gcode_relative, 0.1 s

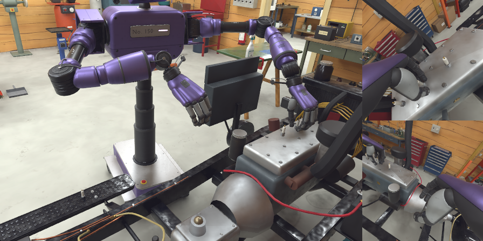R 713 34 1019, -6 31 -95, 96 27 3, 66, tips 26 36 218, 37 128 220, 7 128 219, -22 129 212, -48 132 191. L 858 639 898, -2 1 -100, -100 -8 2, 26, tips 26 -56 218, 36 -108 219, 7 -108 219, -22 -109 213, -48 -112 191. Camera 1799 -674 1677, -77 43 -47, 46 88 5

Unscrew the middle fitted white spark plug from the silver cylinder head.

T1 G91 G1 X0.0 Y0.0 Z0.0 A0.0 B0.0 C0.0 S66.2
T2 G91 G1 X-0.5 Y-0.1 Z-0.1 A-0.3 B0.2 C-4.4 S25.7
